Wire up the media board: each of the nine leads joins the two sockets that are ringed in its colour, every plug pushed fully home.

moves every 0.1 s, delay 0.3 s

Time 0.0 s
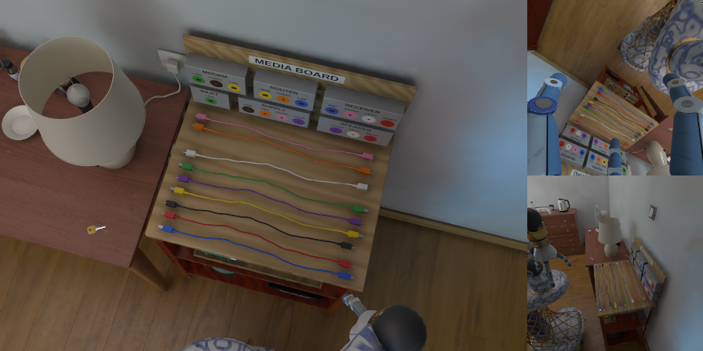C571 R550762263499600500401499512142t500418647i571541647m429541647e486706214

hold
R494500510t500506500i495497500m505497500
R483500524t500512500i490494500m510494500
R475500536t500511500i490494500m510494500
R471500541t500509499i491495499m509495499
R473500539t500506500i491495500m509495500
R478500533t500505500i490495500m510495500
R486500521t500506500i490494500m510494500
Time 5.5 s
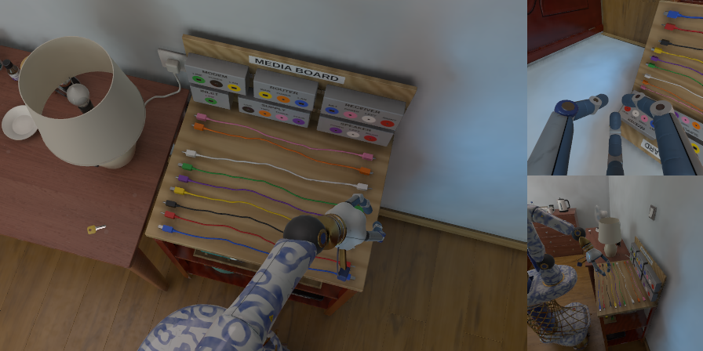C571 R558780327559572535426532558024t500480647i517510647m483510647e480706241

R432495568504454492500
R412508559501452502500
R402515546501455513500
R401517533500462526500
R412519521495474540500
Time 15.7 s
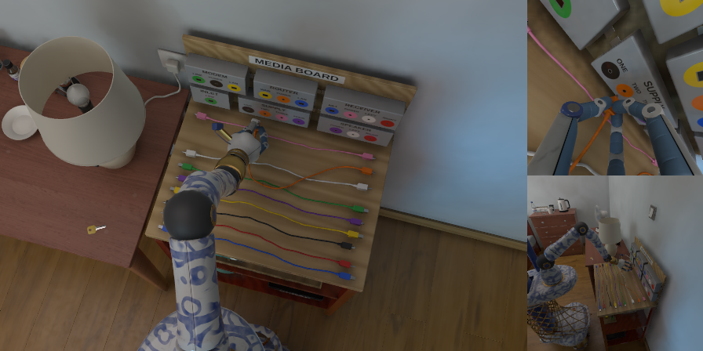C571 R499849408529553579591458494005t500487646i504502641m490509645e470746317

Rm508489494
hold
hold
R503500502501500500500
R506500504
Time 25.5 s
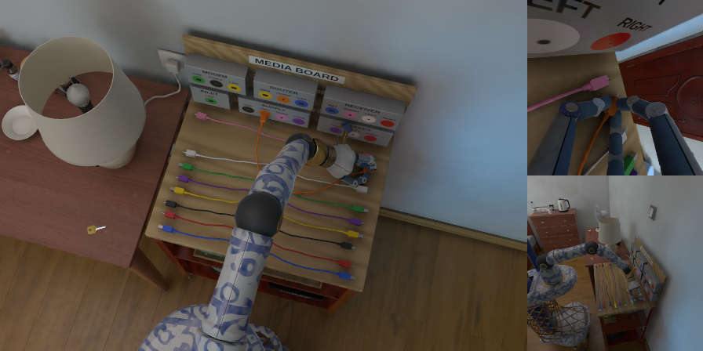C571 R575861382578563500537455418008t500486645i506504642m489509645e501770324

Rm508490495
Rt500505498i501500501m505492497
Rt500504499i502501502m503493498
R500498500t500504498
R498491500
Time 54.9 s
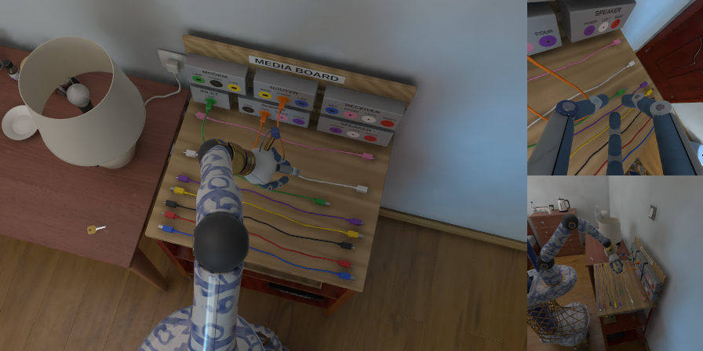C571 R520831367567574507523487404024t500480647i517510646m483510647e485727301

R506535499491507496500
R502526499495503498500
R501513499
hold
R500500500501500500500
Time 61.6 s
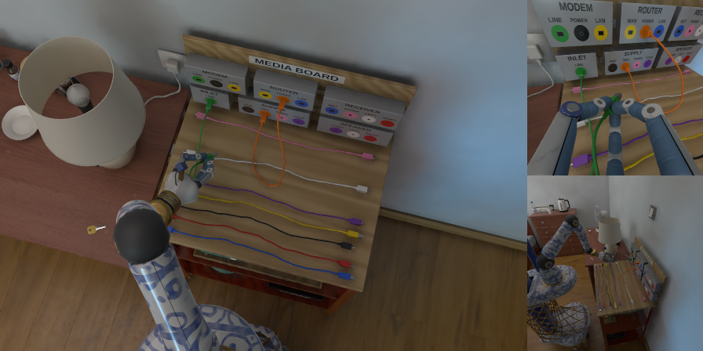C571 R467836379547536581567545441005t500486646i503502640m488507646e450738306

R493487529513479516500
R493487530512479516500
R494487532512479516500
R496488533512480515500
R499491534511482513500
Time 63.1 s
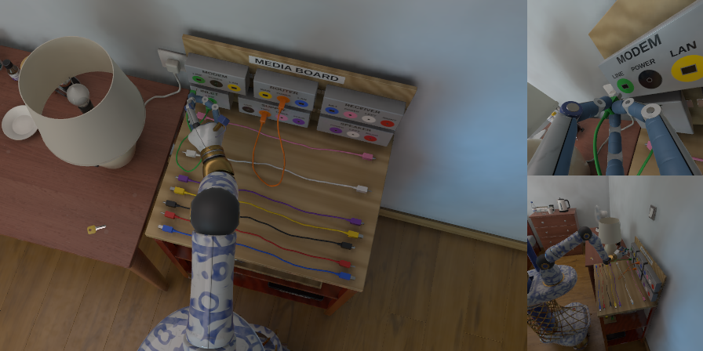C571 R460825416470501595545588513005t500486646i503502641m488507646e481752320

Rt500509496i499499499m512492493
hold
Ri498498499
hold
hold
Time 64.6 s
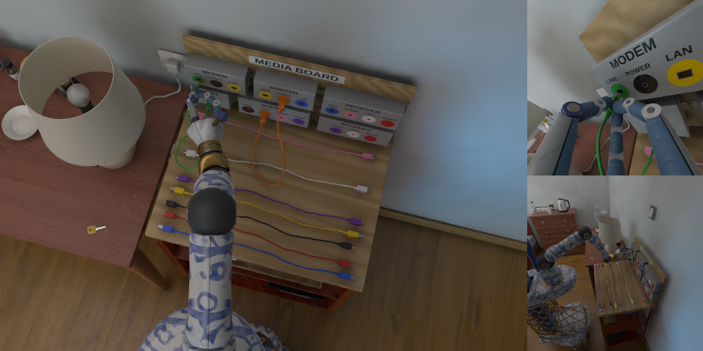C571 R461825421477504597546588507005t500487646i504503642m489510646e479751320

R502499505
Rt500510495i496497497m513489492
Rt500511494i494496496m514488491
Rt500513494i493496496m516488490
hold
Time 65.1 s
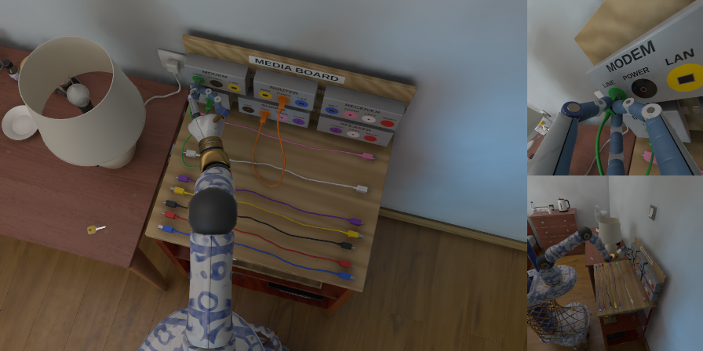C571 R462825423478504597546588507005t500487646i503502642m489509646e479753321

Rt500512494
hold
hold
R500499505
R501499506
R501500507
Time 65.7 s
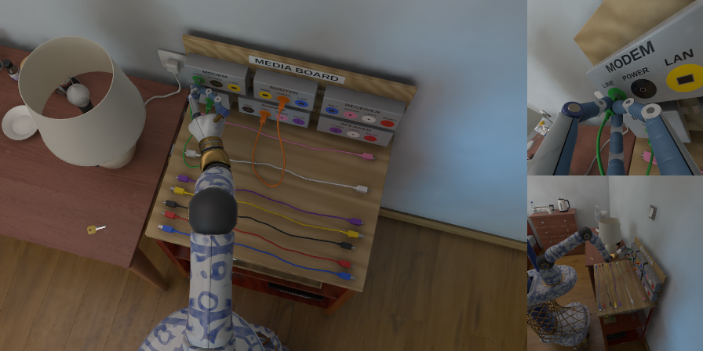C571 R462825423478504597546588507005t500488646i503503642m489510646e479753321

R501499507
R501499508
R501500508
hold
hold
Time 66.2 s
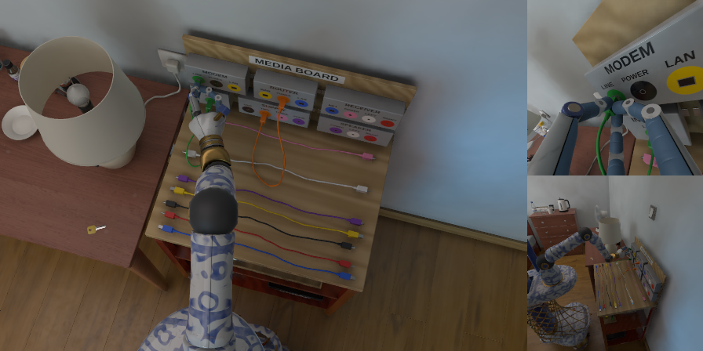C571 R462825424478504597546588507004t500488646i502503641m489510646e480753321

hold
R500500502e496500500
R499500499t500507496i499498499m511490493
R499500499t500499499i508504503m501496498
R499500499t500493501i514507505m494500500
R499500497500500499500t500492501i515508505m493500500
R498500494501501499500t500493501i510505503m492500501
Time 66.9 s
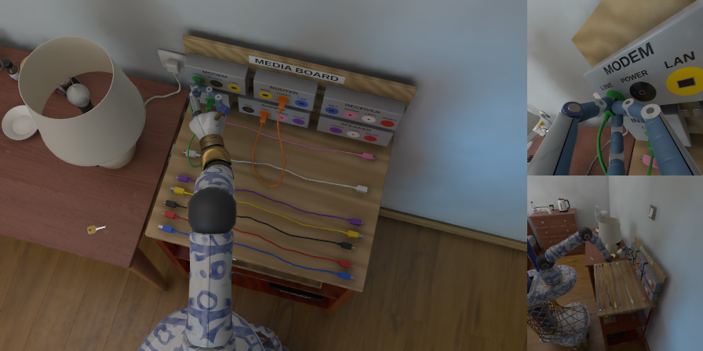C571 R462825424478504597546588507004t500488646i502502641m490510646e479753321

R497500492502502498500t500497501m495500501
R496500491502503498500t500500501m499500500
R496500491502503498500t500501500
R496500492503503498500m501500500
R498501495
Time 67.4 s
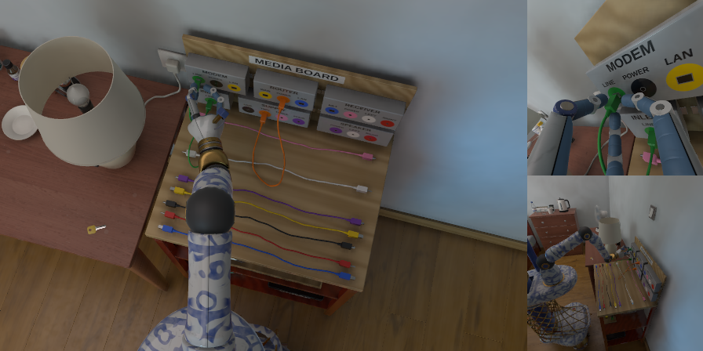C571 R462825423479503598547588507024t500479647i517510646m483510646e478753321

R499500498
hold
hold
hold
hold
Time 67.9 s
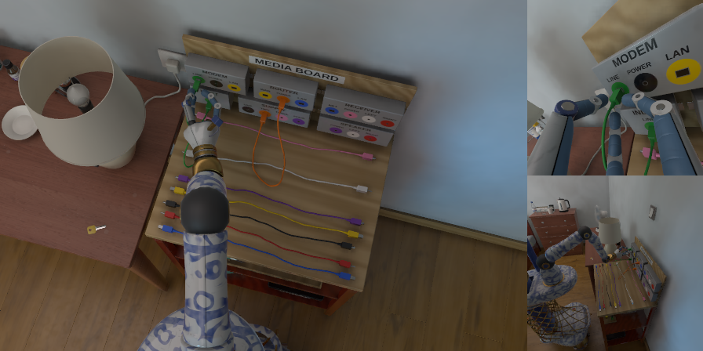C571 R460825419483501599550586508024t500480647i518510646m483510647e476753321

R499500501t500503500i498499500m502499500
R498501502500501501500t500505500i496498500m504498500
Rt500505500m504498500
Rt500505500i496498500m504498500
R501499501t500505500i496498500m504497500
R501499502t500505500i496498500m504497500
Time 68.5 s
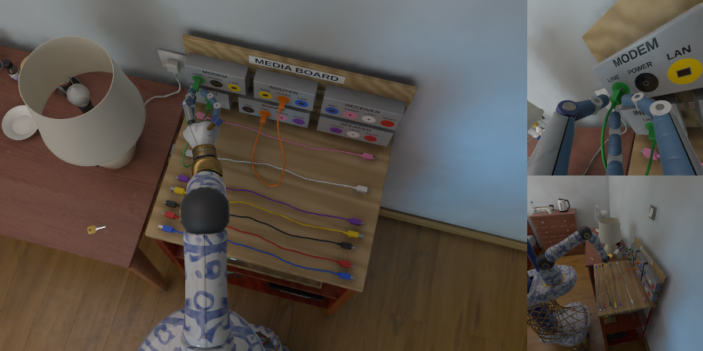C571 R460826419484501599550586508021t500482647i516509646m484509647e475753321

R502500504i496498500m504497500
R502500505t500502499i497498499m503499499
R503500506t500506497i493496497m508496496
R503499507t500507497i493496496
R504499508
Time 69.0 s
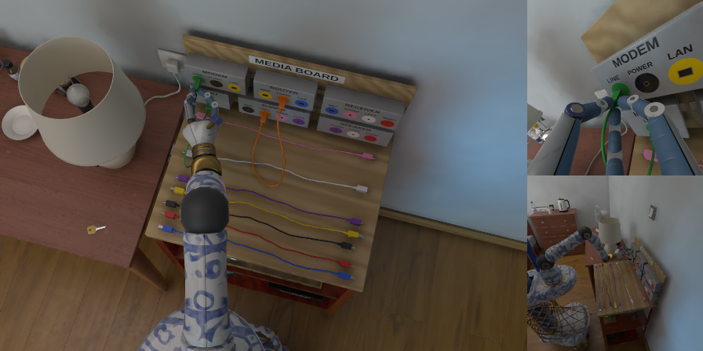C571 R460825420484500599550586508008t500489647i511506647m489506647e476753321

R504499510m508496496
R505500512
R505501514
R504501513
R505501515
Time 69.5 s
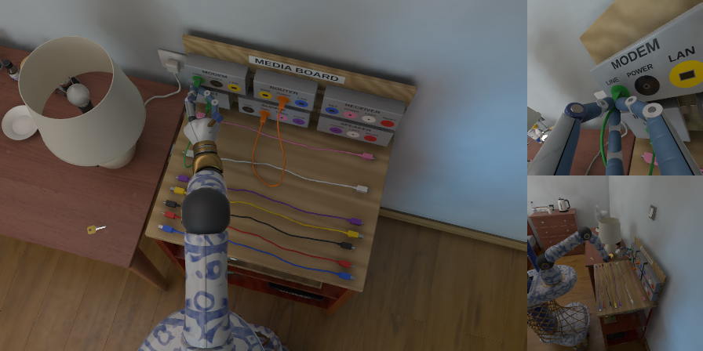C571 R460825422483500599550587508005t500490646i508505645m489505647e476754322

hold
hold
R503501509i496497498
R502501504t500503498i499499499m505498497e495499500
R501501500t500496500i505503501m499502499
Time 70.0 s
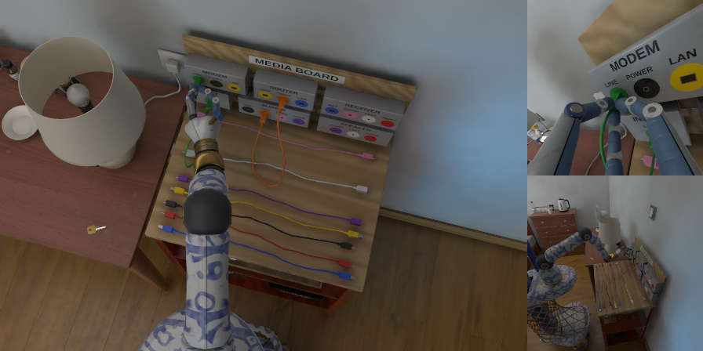C571 R461825423483500599550586508005t500489646i507505645m489505646e477755322

R500501497t500492500i509505501m495505500
R500500495t500491501i509505502m494505501
R501500493t500493500
R504500490t500497500
R507500487
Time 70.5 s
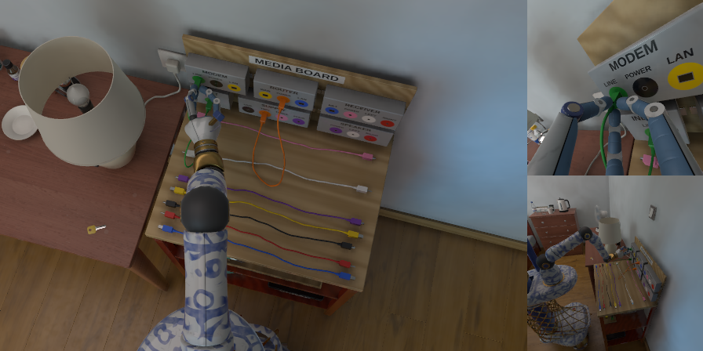C571 R461825422484500599550586508012t500485646i511507645m488507646e476754322

R508499485t500501500
R507499483
R505500481
R503500482
R501500488
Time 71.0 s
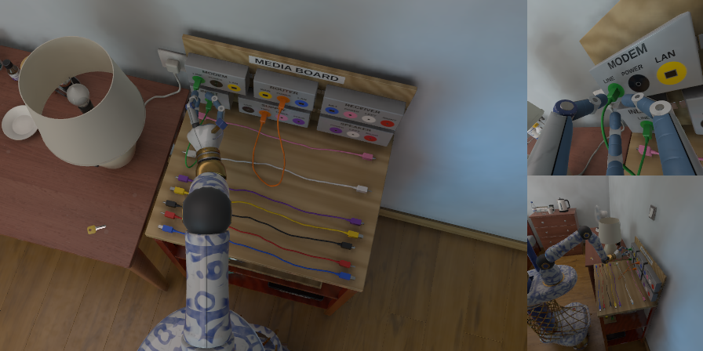C571 R463825416484500599550586508025t500479647i517510647m483510647e477751321

hold
R500500500
hold
R501499497499501499500
R507496482495505497500e494481489
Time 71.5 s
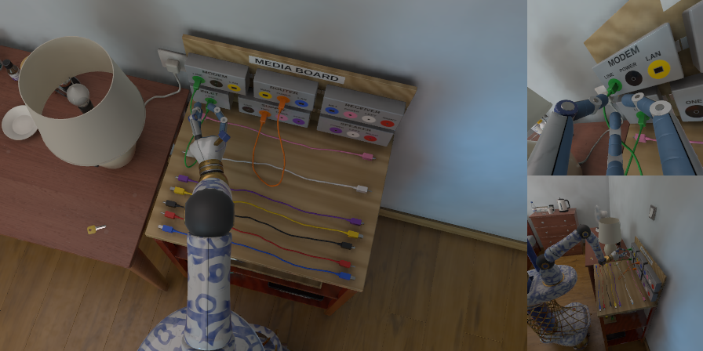C571 R465825409484500599550586508024t500480646i517510647m483510647e478749319

R515492465490510494500e491466478
R524491455487514492500e491459470
R530493454485516491500
R533495455484516490500
R536497457483517489500
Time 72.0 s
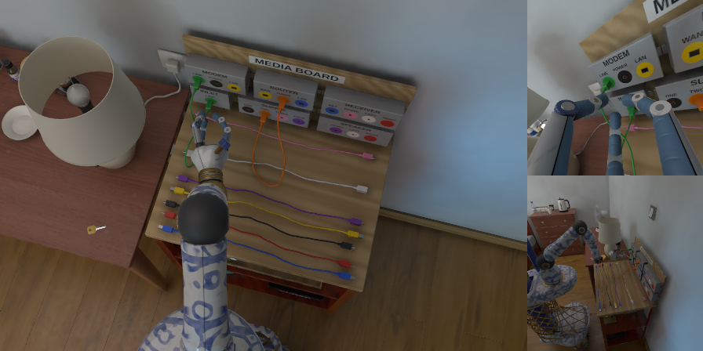C571 R470823399494511599555583494024t500480646i517510647m483510647e476742315

R537500460482517489500
R537503463481517489500
R536506466480517489500
R535508470480517489500
R534511475480517490500
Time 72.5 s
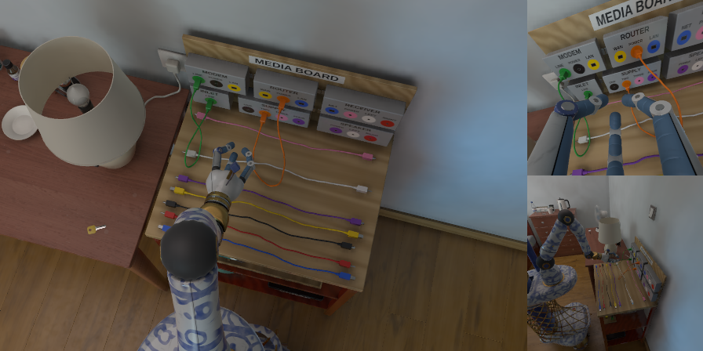C571 R489823376526537589562564455024t500480646i517510647m483510647e473724297

R534514479479516490500
R534517483478516491500
R535519487478516493500
R536520492478516494500
R537519495477515495500
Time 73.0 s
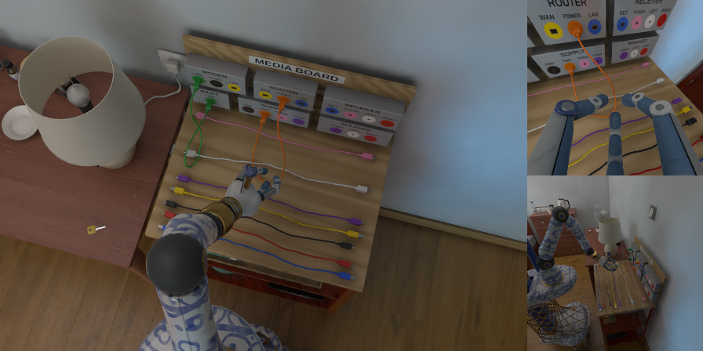C571 R508829362557556560553530421024t500480646i517510647m483510647e469719291

R539517496477515496500
R542514495478515497500
R545512492478515498500
R546513489478514499500
R541518488480513500500
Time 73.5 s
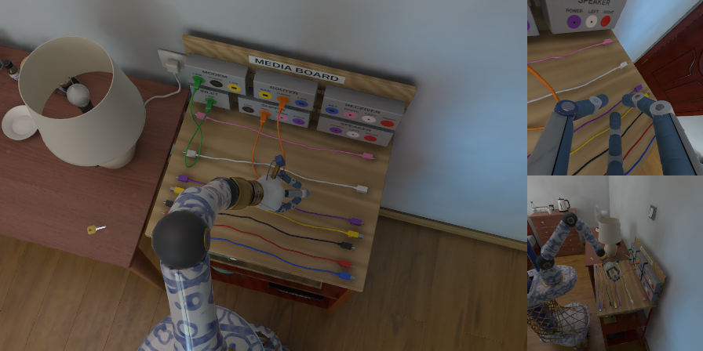C571 R529839357574565516530490405024t500480646i517510647m483510647e469729303

R532523490484511501500
R520523493490507500500
R510520496495503500500
R502512499
R500504500
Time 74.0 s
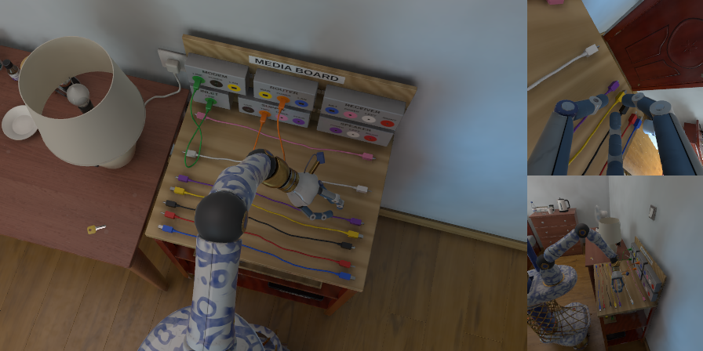C571 R549848351573563476507457410024t500480646i517510647m483510647e484745316

R500500500
hold
R502500499
R510502496501502499500
R519505494503505499500
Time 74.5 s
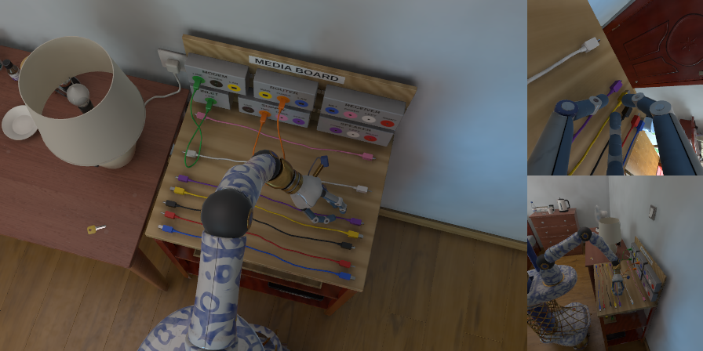C571 R550853350573563474506455411024t500480646i517510647m483510647e486750319

R525507492504507499500
R525507491504506498500
R519508494503504498500
R512509496502502499500
R506510498501501500500
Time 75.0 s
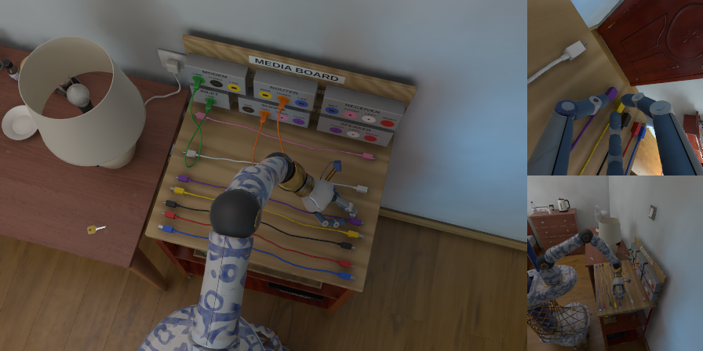C571 R559855347572563471499459409024t500480646i517510647m483510647e490752320

R502508499
R500507499
R500506500
hold
R500501500
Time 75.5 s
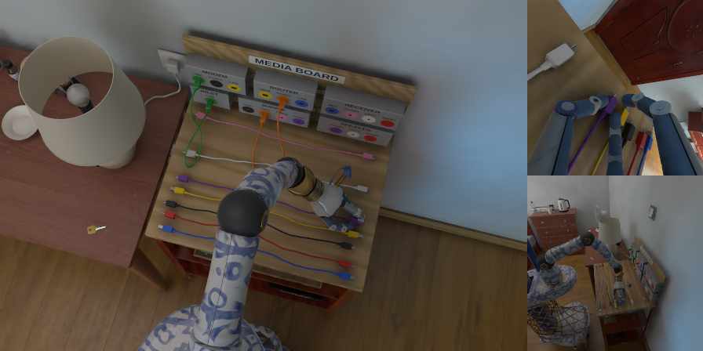C571 R563860346572563470495461408024t500480646i517510647m483510647e493756321

hold
hold
hold
Rt500504500i495497500m505497500
R500501500
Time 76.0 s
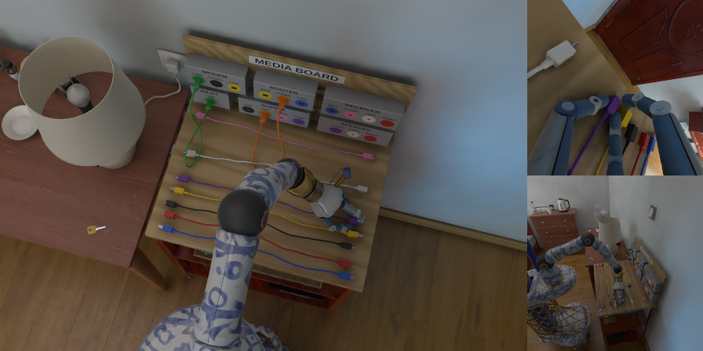C571 R563861346572563470495461408024t500480646i517510647m483510647e493758322

Rt500504501
R501501501t500503498i495497497m505497497
Rt500507496i491494494m510494494
Rt500508495i489494493m512492492
R500500499t500507497i493496496m509493495
Ri498499499m507493496
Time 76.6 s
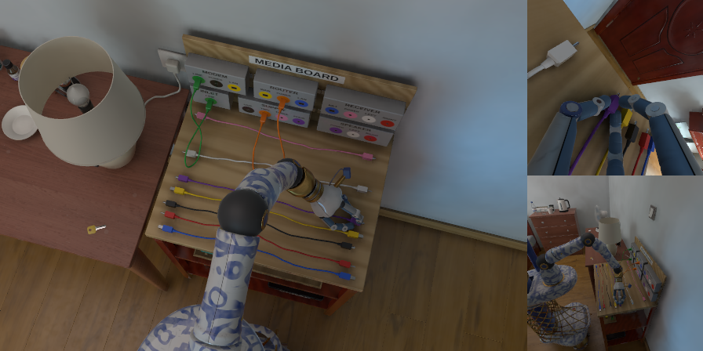C571 R563861346572563470495461408014t500485647i512507646m487508647e493758322

Rt500507497i497498499m508492495
R499499500
R498492501
R497484502500498500500m509491495
R495479505500494500500
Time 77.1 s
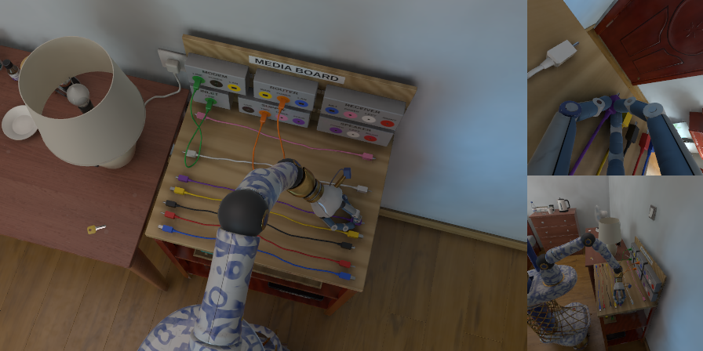C571 R563861346572563470495461408008t500486645i506503642m489509646e493758322

R493479508501489499500e484479493
R491483513501482498500
R490488518501477498500
R490493520501474498500t500508497m508490494
R490496521501473498500
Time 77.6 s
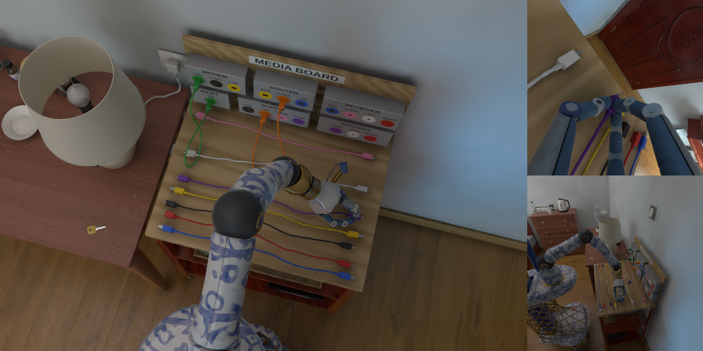C571 R561854348575562477503462408007t500485645i505503643m489508646e490751319

R490498522501473498500t500509496m509490493
R492498522501473498500t500508496i498499499m508490494
R493498522501473498500t500509495i497498498m509489493
R494498522501473498500t500511495i495497497m511488492
R494499523502473499500t500512494i494496496m513487491
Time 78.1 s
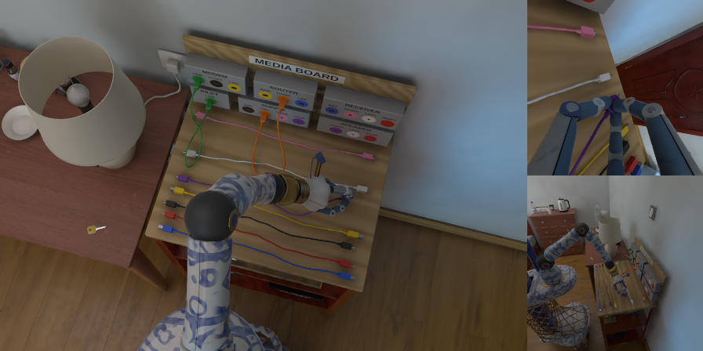C571 R556850360579560514543462418007t500485646i505503642m489508646e478745317

R493499524502473499500m513487490
R493499524502473499500i495497497
R494500524502472498500
R495500524503472498500
R496500525503473499500
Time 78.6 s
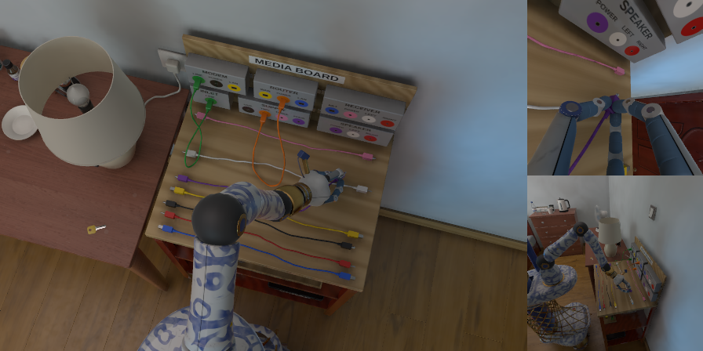C571 R552849372565557550575462447006t500486646i504502642m489507646e485742314

R499499525502476499500
R502499525502481499500i496497497m512486490
R504499523502488499500
R505499520501494500500
R504498512t499511495i500499500m510488492
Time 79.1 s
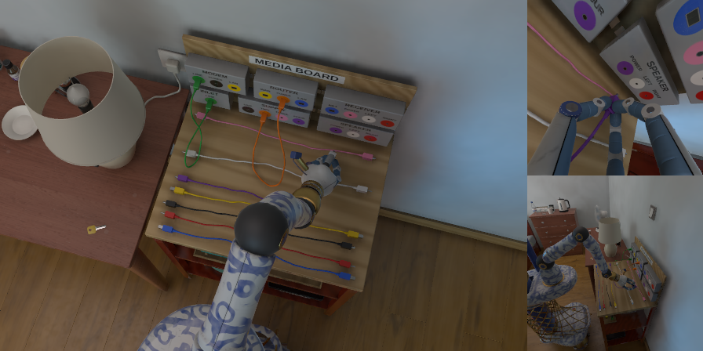C571 R548850386536554576591460486006t500485646i504502642m489507646e504743310

R503498504t499509496i503501502m508489494
Rt499509495m508489493
Rt499510495
Rt500508496i499500499m507492495
Rt500506497i500501499m506494496
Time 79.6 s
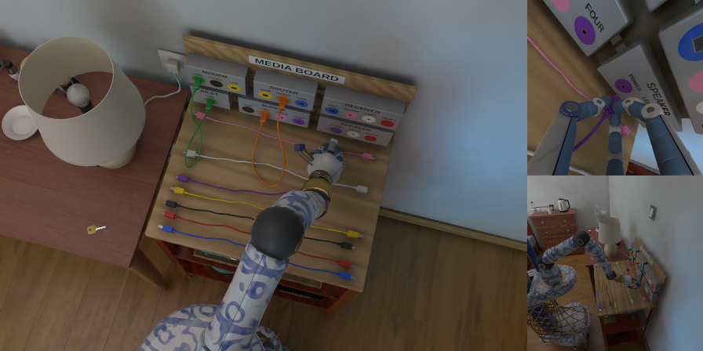C571 R550850394527554580591460496006t500485646i504502642m488507646e509746310

R501499503500499500500i500501500
R502499506499498500500
R503499506499497500500
R503499506
R503499507499499500500
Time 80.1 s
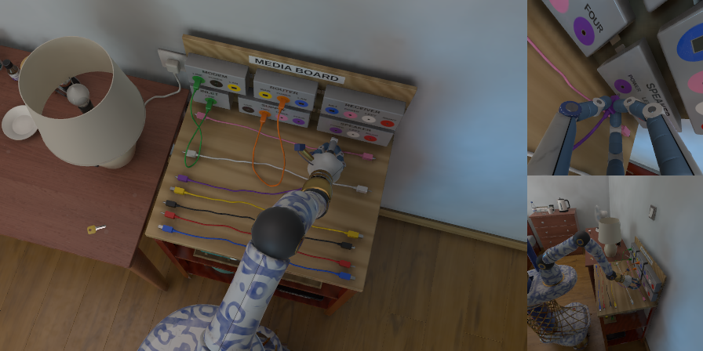C571 R550850394527553580591460496007t500485646i505503642m488508646e510747310

R502499508
R501499507
R501500506
R501500505
R501499505i499499499m506492496
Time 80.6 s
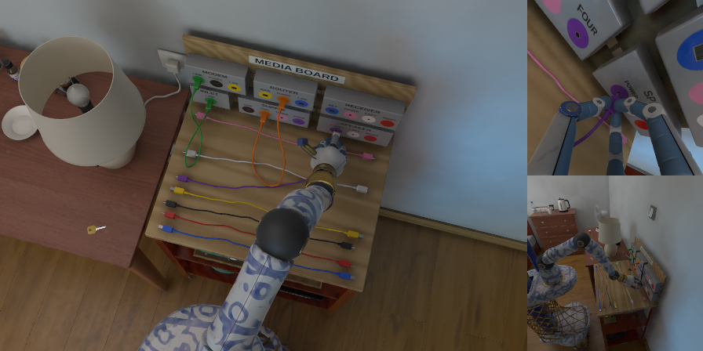C571 R551850398525555580592460499008t500485646i506503643m488508646e512748310

Rt500508496i497499498m508491495
Rt500509496i496498497m509490494
Rt500508496i498499499m508491495
Rm508490494
Rt499510495i499499499m510489493
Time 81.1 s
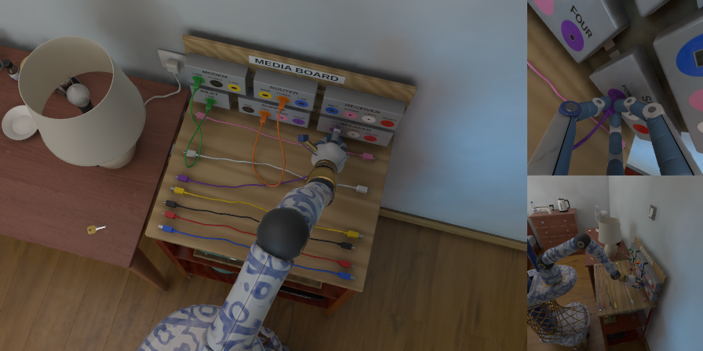C571 R552849400525555580592460500007t500485645i505503642m488508646e512749310

Rt499511495i497498498m511488492
Rt499512494i495497497m513487491
Rt499512494
R501501503t499512494
R501501504t499512494
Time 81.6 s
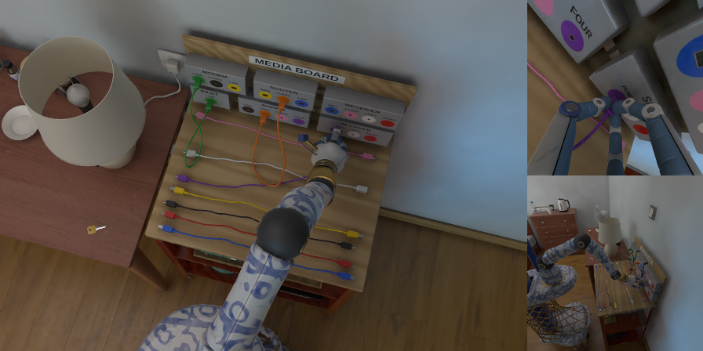C571 R552849400524555580592460500005t500486645i503502641m489508645e512749310

R502501506
R502501506
R502501506
R502501507
R502502506501500500500
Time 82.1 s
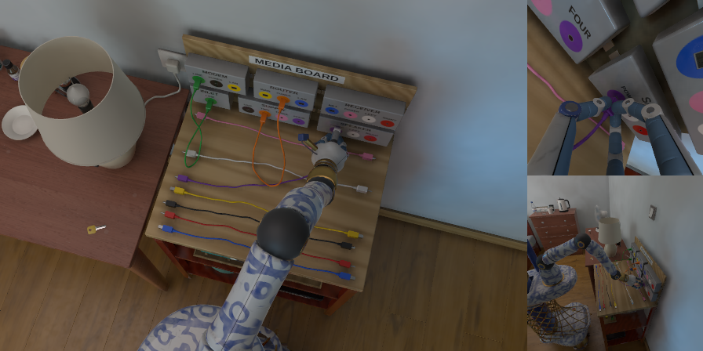C571 R552849401525555580592460500005t500486645i502502641m488507645e512749310

R501502506
hold
Rt499512495i497498499m513488492
Rt499510495i498498499m511490493
R501501503t500504498i499499499m505496497
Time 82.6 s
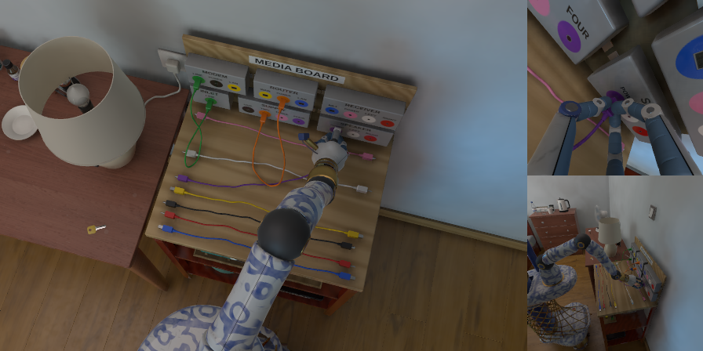C571 R552849401524555580592460499004t500486645i502501640m488507645e512750310

R500500500t500500499i500501500m500501500
R500499499t500499500i501501500m499500500
Rt500498500i502501500m499500500
R499500497501499499500t500498500i503501501m498500500
R498501494503499499500t500498500
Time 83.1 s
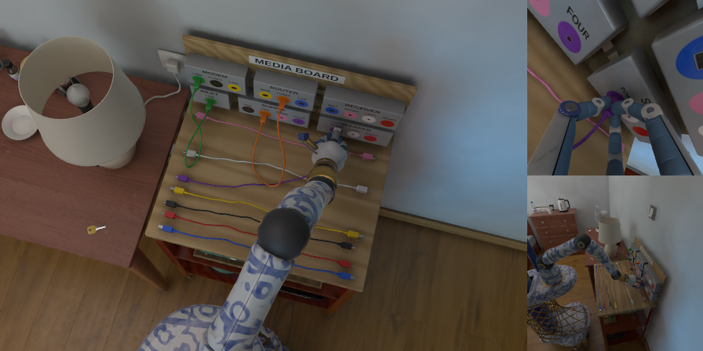C571 R552849401524554580592460499006t500485645i502501640m487508646e512749310

R498501492505498498500
R498502491506497497500t500501500i503502501m499501500
R498503490507497496500t500499500i508505503m498501500
R498504489508498496500t500499500i510506504
R498502493506499497500t500498501i509505504m498501501
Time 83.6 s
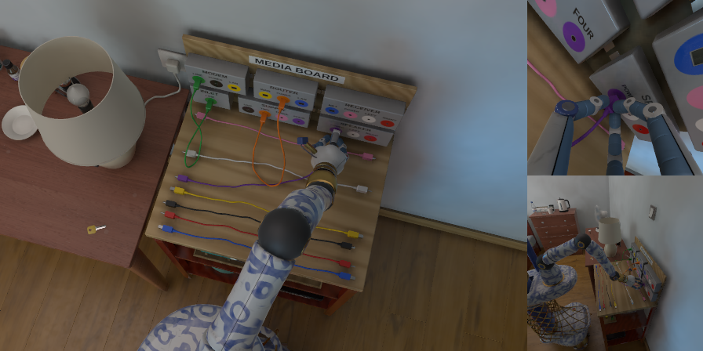C571 R551849399524551583591458499011t500482645i505502641m485508646e513749310

R500501497i506504503e499503502
R500500499t500499501i504502502e498501502
Re499500501
hold
hold
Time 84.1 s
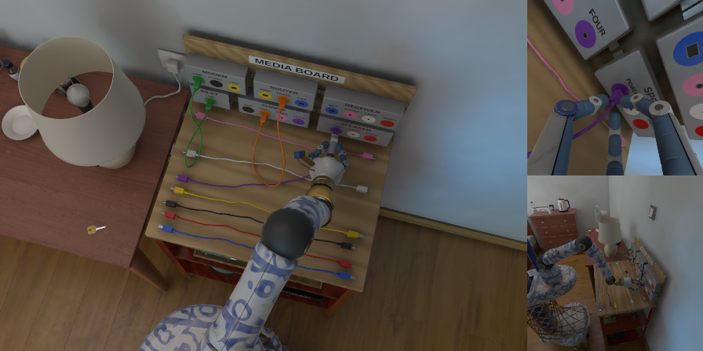C571 R550850396524541588589454498022t500480646i515509645m483510647e514752311

R499500501t500502500i499500500m502499500
R499501502499499500500t500505500i496498500m505498500
Rt500505500
Rt500505500i496498500m505497500
R500500501t500505500i496498500m505497500
R501500502t500505500i496498500m505497500
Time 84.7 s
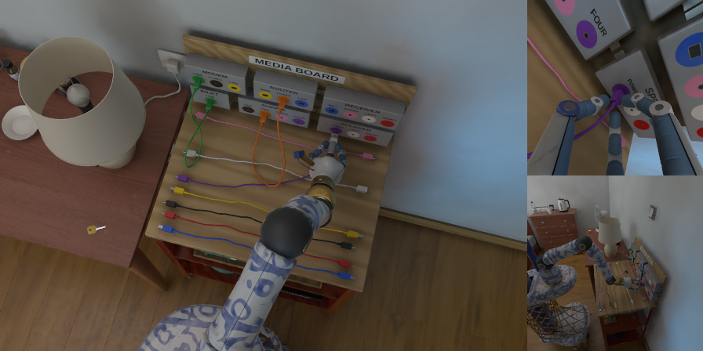C571 R550851396523541588589454498021t500482647i516509646m484509647e514752311

R502499504t500504500i496497500
R502499505t500502499i498498499m503498498
R502499506t500506497i493496496m508495495
R502499507
R502499509
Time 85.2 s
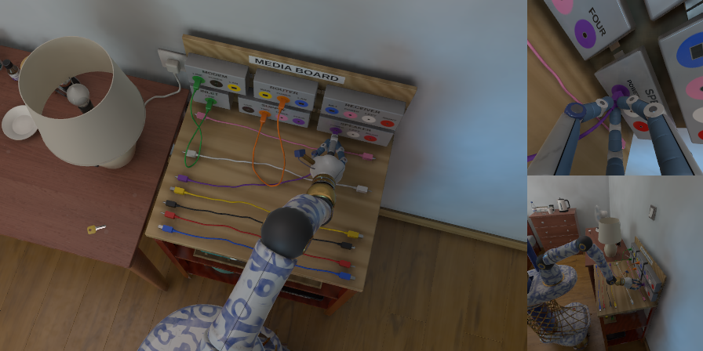C571 R551851397523542588589454499007t500489647i510506647m490506647e514753312

R503499511
R503499512i496497498m509496496
R503499511
R504499513
R504499515
